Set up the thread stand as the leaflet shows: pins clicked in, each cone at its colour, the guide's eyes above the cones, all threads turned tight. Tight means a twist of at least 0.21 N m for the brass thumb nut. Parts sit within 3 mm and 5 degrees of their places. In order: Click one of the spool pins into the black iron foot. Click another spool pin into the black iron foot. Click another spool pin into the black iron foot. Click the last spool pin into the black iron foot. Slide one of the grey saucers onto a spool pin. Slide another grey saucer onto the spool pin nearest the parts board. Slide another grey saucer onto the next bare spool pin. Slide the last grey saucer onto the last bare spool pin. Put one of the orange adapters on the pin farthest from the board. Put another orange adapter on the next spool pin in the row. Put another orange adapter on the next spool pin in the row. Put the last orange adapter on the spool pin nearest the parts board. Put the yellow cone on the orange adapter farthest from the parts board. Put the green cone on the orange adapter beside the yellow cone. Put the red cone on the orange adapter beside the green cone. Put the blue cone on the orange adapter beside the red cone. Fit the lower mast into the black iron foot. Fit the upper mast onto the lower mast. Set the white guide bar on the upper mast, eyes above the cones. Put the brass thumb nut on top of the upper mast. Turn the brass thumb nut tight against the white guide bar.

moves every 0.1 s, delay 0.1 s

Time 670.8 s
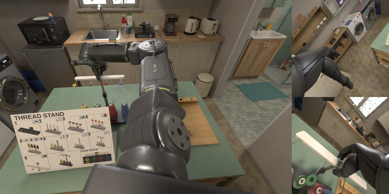C542 R433607409501600499491501600037t512514604i519564605m506564605r492535550l482532547e506552357 L397536204500600500599500484081t513510603i518411604m503410605r489410602l476412586e457498134 E420542

Rr500499503
R501498499
R501497499l500501501
R501495499r500500502
R501491498
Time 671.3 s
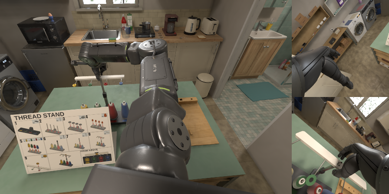C542 R433606409501600499491501600039t512513604i519565605m506565605r492533554l482532548e506552357 L397536204500600500599500484081t513510603i518411604m503410605r489410602l476412586e457498133 E420542

R502486498l500500501
R502481496502499501500
R502480493503499502500l500500501
R502482488507497504500
R502487482511496506500
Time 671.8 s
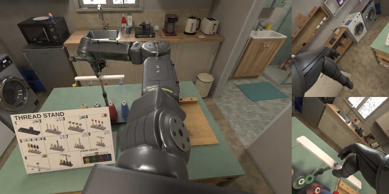C542 R433600408499600502490498600039t512513604i519565605m506565605r492533556l482532550e508553357 L397536204500600500599500484081t513510603i518411604m503410605r489410602l476412586e457498133 E420542

R502492477515494508500
R503497472517494510500
R506499470518493510500
R509500468517492510500e533534487
R518500467514490507500e538535482
